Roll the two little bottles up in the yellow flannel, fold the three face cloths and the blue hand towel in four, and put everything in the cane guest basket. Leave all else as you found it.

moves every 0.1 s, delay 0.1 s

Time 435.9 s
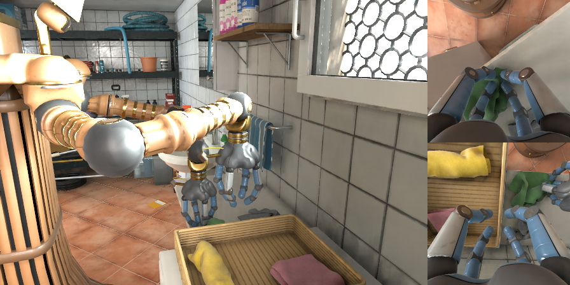C514 R518601466500600500546499589043t500469679i531500679m500531678r469500679e453536385 L485647514500600500461500592018t500518680i520499679m500481679r480500679e453562612

Lt500494500i494501500m500506500r505500500
L498502501t500494500i494500500m500506500r505499500
Lt500498499i494500499m500501499r506499499
Lt500499498i493500499r508500499
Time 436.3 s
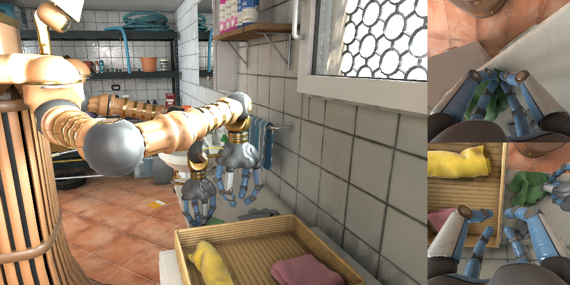C514 R518601466500600500546499589043t500469679i531500679m500531678r469500679e453536385 L485647514500600500461500592013t500515681i516500680m500483681r483500680e453561613

L499503501t500495498i496500498m500506498r505500498
L499502501t500487494i486500492m500517492r514500492
Lt500480489i476500484m500527484r524500484
Lt500476485i469500478m500533478r531501478
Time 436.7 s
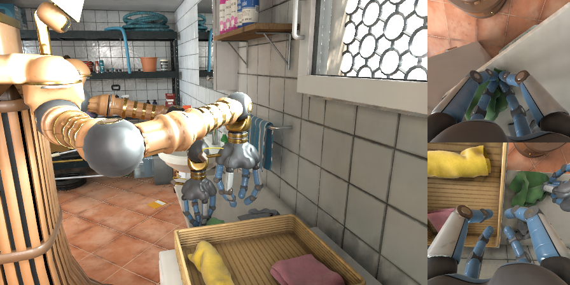C514 R518601466500600500546499589043t500469679i531500679m500531678r469500679e453536385 L485647514500600500461500592010t500514680i514500679m500484680r485499680e453561613

Li471500480
L498501500r530501479
Li481499486
hold
hold
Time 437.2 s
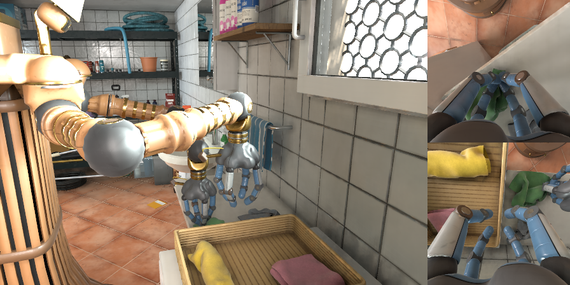C514 R518601466500600500546499589043t500469679i531500679m500531678r469500679e453536385 L485647514500600500461500592009t500513680i505501674m500484680r485499680e453561612

L499502500
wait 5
R497500502 L499499503
R496501504 L499495506
R494502506 L500491509
R492502508 L500489512500499500500
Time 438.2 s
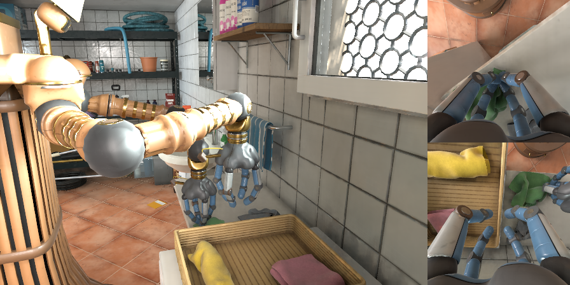C514 R517601467500600500546499589043t500469679i531500679m500531678r469500679e453536385 L485646515500600500461500592009t500513680i505501674m500484680r485499680e453561613

R492503510e503501502 L500491516500496500500
R492503512 L501494519500494500500
R491503513 L502495522500493500500
R491504515 L502497523500493500500
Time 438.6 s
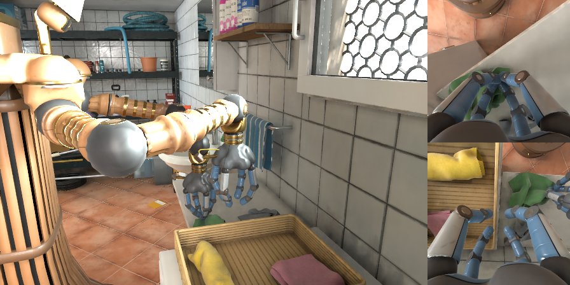C514 R514603472501600500546499589043t500469679i531500679m500531678r469500679e455537386 L486642523500600500455500589009t500513680i505501674m500484680r485499680e451560622

R491504515 L502497523500492500500e495497517
R491504515 L501497524500492500500
R491504515 L501498523500493500500
R491504515e508501507 L501499523500492500500
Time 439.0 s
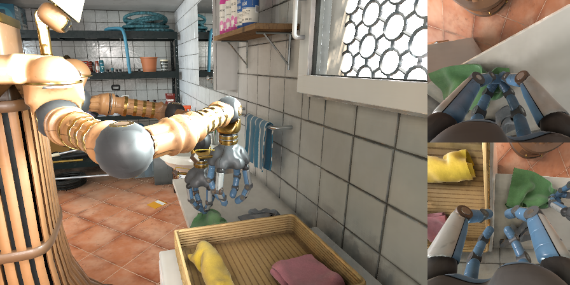C514 R511605477501600500546499589043t500469679i531500679m500531678r469500679e457538388 L487641532501600500446500584009t500513680i505501674m500485680r485499680e449559628

R491505515 L500499523501492500500t500477486
R490505515 L499499523501492500500
R490507515 L499500523500491501500
R491507515 L498500522500491501500
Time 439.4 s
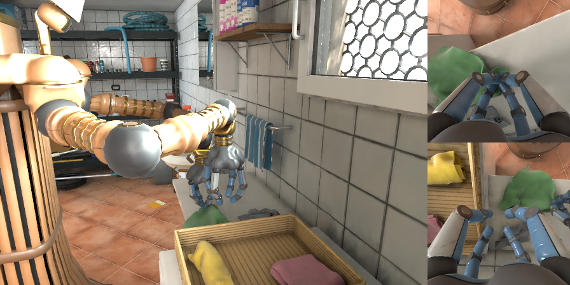C514 R507608485501600500546499589043t500469679i531500679m500531678r469500679e461540391 L488641543500600501435500576009t500513680i505501674m501485679r486499679e444560638

R492507514 L498499520500493500500e492499515
R493506511 L498499517500494500500
R494504508 L498499512500495500500
R496502505 L498499508501497500500
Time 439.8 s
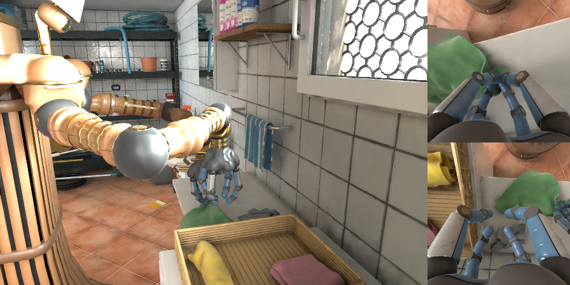C514 R504611489501600500546500589043t500469679i531500679m500531678r469500679e463542394 L488641551500600500428500569009t500513680i505502674m501485679r486499679e441560643

R497501503 L499499504
hold
hold
hold
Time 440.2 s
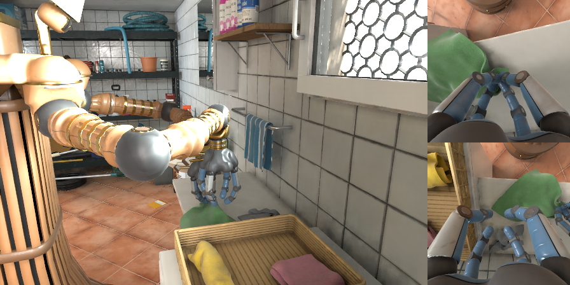C514 R503612491500600500546499589043t500469679i531500679m500531678r469500679e463542394 L488641553500600501426499567009t500513680i505502674m501485679r486499679e440560644

hold
hold
L498500502
hold
L499499501
